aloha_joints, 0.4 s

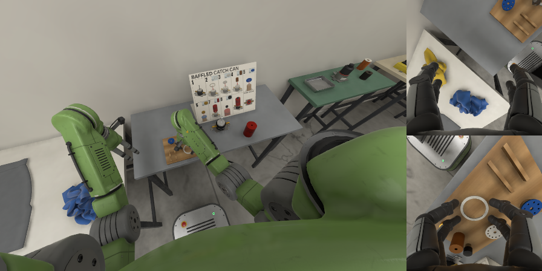R joints -21 -14 65 53 133 131 107, 472 -48 31, 0 0 -100, 69 72 0, 54, tips 18 -35 147, 18 35 146, -18 35 146, -18 -35 147. L joints 5 -29 86 73 117 151 150, 483 236 196, 26 3 -97, -76 -61 -22, 126, tips 18 74 147, 18 -74 147, -18 -74 147, -18 74 147. Torso joints 749. Base. Head -17 57. Camera 99 -20 732, 51 -16 -84, -30 -95 0
[0.092, -0.508, 1.493, 1.265, 2.045, 2.637, 2.616, 1.00, 0.018, 0.074, 0.147, 0.018, -0.074, 0.147, -0.018, -0.074, 0.147, -0.018, 0.074, 0.147, -0.365, -0.243, 1.135, 0.922, 2.315, 2.280, 1.873, 0.43, 0.018, -0.035, 0.147, 0.018, 0.035, 0.146, -0.018, 0.035, 0.146, -0.018, -0.035, 0.147, 0.749, 0.000, 0.000, 0.000, -0.305, 1.003]

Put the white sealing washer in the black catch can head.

[0.092, -0.507, 1.493, 1.265, 2.045, 2.637, 2.616, 1.00, 0.018, 0.074, 0.147, 0.018, -0.074, 0.147, -0.018, -0.074, 0.147, -0.018, 0.074, 0.147, -0.361, -0.226, 1.124, 0.912, 2.318, 2.273, 1.874, 0.43, 0.018, -0.034, 0.147, 0.018, 0.035, 0.146, -0.018, 0.035, 0.146, -0.018, -0.035, 0.147, 0.749, 0.000, 0.000, 0.000, -0.305, 1.003]
